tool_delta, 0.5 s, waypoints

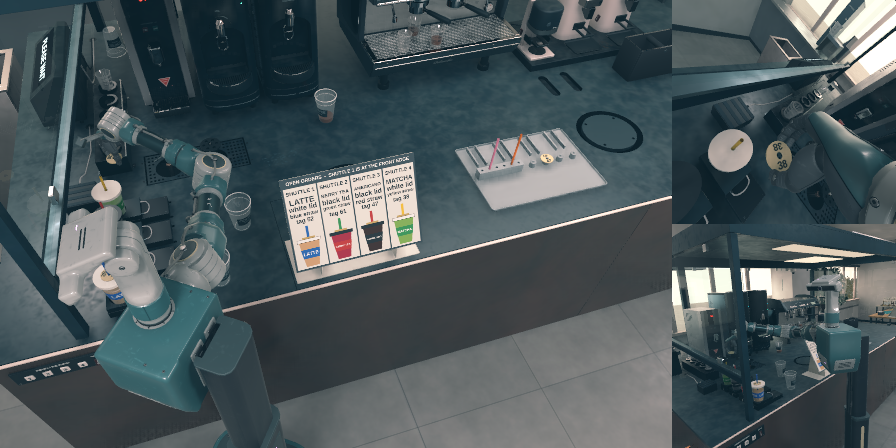R -704 1164 1255, -2 100 2, -65 -3 76, 43, tips 14 17 125, 24 74 126, 7 74 126, -10 41 61, -21 41 55. Base. Camera 1438, 0 77 64, 100 0 0

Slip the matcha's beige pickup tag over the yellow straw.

R495499518500500500485t501505499i499497500m500498500r500500501l500499501 B500500500
